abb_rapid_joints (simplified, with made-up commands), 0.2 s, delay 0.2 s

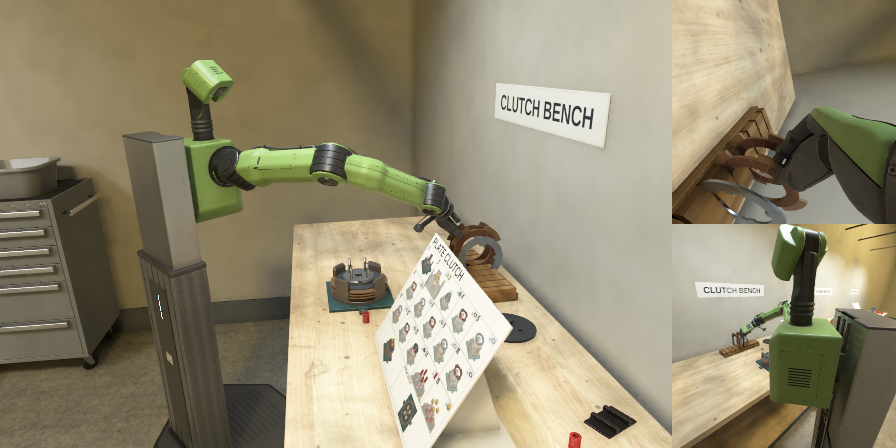R joints -33 102 68 34 37, 522 -612 145, 58 -37 -73, 55 83 2, 0, tips 15 40 124, 24 53 125, 6 53 125, -10 41 62. Torso joints 680. Base. Camera -632 -1396 646, 62 72 -32, 75 -66 -5
MoveAbsJ [-33.0,102.4,67.8,34.5,37.5], v10, fine, tool0;
g_MoveTo 0.0;
Set_thumb [15.4,39.9,123.7];
Set_index [23.8,53.0,125.1];
Set_middle [5.7,52.8,124.8];
Set_ring [-10.4,40.6,61.9];
Set_torso [680.3];
Set_base [0.0,0.0,0.0];

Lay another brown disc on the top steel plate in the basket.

MoveAbsJ [-33.2,103.0,67.1,35.3,38.4], v20, fine, tool0;
Set_thumb [17.8,59.9,115.1];
Set_index [20.6,42.1,121.2];
Set_middle [5.3,43.7,120.0];
Set_ring [-10.4,42.0,57.1];
